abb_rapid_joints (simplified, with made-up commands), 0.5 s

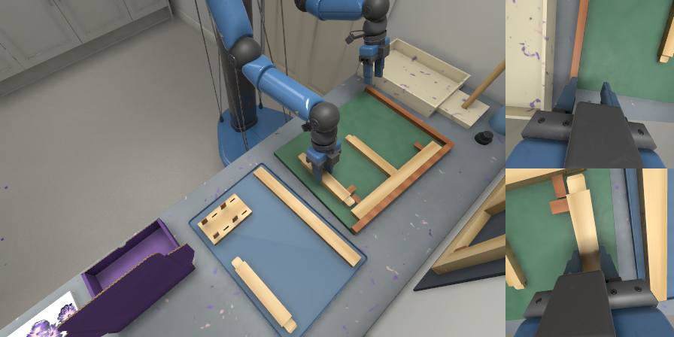R joints -2 23 72 0 -81 3, 627 -194 51, 24 0 -97, -1 -100 0, 35. L joints -4 -5 118 -2 -91 4, 477 191 118, 37 0 -93, 0 -100 0, 46. Torso joints 734. Base. Camera 826 -591 776, -42 28 -86, 61 79 -4
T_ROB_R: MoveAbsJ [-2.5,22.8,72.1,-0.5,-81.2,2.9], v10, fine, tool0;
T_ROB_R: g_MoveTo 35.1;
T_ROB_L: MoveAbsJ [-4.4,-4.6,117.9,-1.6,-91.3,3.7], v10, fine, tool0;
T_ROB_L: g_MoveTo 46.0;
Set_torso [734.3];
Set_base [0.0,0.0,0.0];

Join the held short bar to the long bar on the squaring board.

T_ROB_R: MoveAbsJ [-2.5,23.2,70.0,-0.6,-79.3,2.9], v20, fine, tool0;
T_ROB_R: g_MoveTo 25.3;
